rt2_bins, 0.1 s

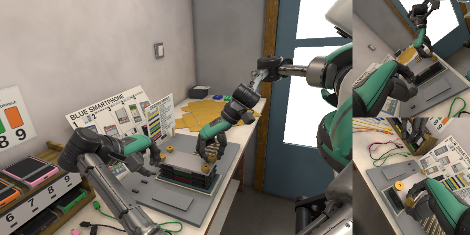R 404 12 105, 0 -1 -100, 90 43 0, 20, tips 12 28 124, 24 62 125, 7 64 126, -11 43 56, -22 42 51. L 505 201 166, 0 -35 -94, 1 94 -35, 17, tips 15 -31 125, 23 -63 125, 6 -63 125, -10 -41 66, -21 -39 59. Base. Camera 198 558 494, 47 -79 -38, -87 -48 -9

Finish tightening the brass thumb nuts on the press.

0 128 128 128 128 128 128 236 126 121 130 129 132 129 129 132 130 128 128 128 128 128 128 128 128 128 128 128 128 210 128 128 128 128 128 128 128 128 128 128 128 128 128 128 128 128 128 128
